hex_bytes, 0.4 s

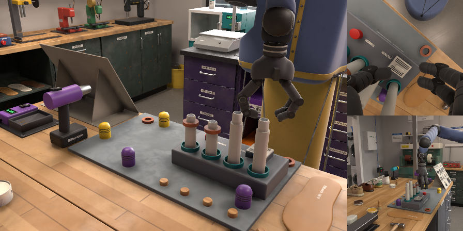R 262 378 869, 0 100 0, 100 0 -4, 48, tips 0 -36 159, 15 34 160, -15 34 160. Base. Camera 1428, 0 39 92, 100 0 0

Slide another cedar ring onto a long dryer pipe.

8BFB16B52802800AAEAFC800800800800800800800800800800800800
